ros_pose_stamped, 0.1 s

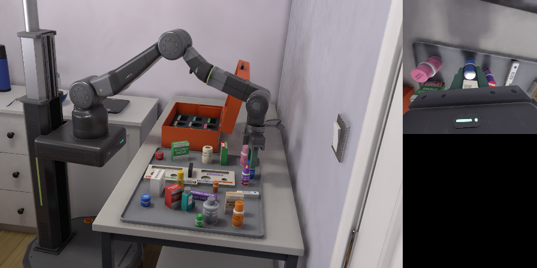R 748 -137 895, 0 0 -100, 35 -94 0, 28. Camera 800 -1412 1511, -17 91 -38, 98 21 6
pose: {position: {x: 0.7481, y: -0.1369, z: 0.8952}, orientation: {x: -0.984, y: -0.180, z: -0.002, w: 0.001}}
gripper: {position: 0.0278}

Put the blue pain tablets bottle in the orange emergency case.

pose: {position: {x: 0.7483, y: -0.1369, z: 0.8952}, orientation: {x: -0.984, y: -0.180, z: -0.001, w: 0.001}}
gripper: {position: 0.0229}
